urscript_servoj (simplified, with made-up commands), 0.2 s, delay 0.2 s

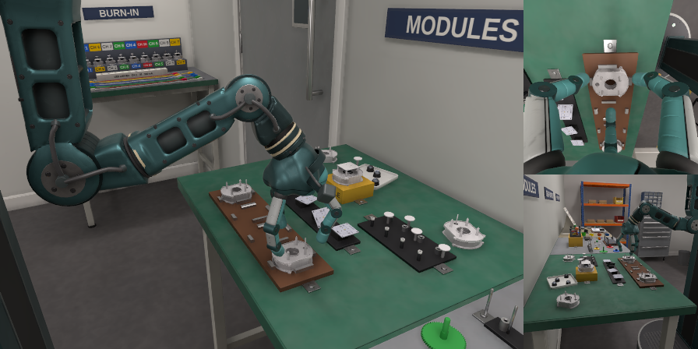R joints 11 -12 126 -13 -76 -161, 356 -77 68, 0 0 -100, -86 51 0, 73, tips 0 -45 152, 39 22 152, -39 22 152. Torso joints 749. Base. Camera 86 -551 429, 37 83 -42, 91 -42 -2
servoj([0.1919, -0.2033, 2.1996, -0.2237, -1.3308, -2.8142])
rq_move(129)
set_thumb([0.000, -0.045, 0.152])
set_index([0.039, 0.022, 0.152])
set_middle([-0.039, 0.022, 0.152])
set_torso([0.749])
set_base([0.000, 0.000, 0.0000])

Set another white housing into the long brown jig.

servoj([0.1921, -0.1924, 2.2348, -0.2213, -1.3755, -2.8248])
rq_move(122)
set_thumb([0.000, -0.047, 0.153])
set_index([0.041, 0.023, 0.153])
set_middle([-0.041, 0.023, 0.153])
